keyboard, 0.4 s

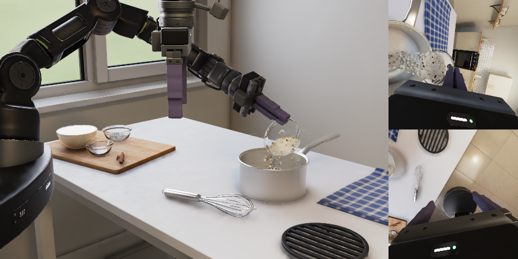R -32 201 920, 0 100 0, -5 0 -100, 110. L 227 313 1248, 69 42 -60, 20 -90 -39, 5. Camera 525, 0 26 96, 100 1 0

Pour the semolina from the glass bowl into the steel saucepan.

L> a10 f1 w20 k11 l5 x5
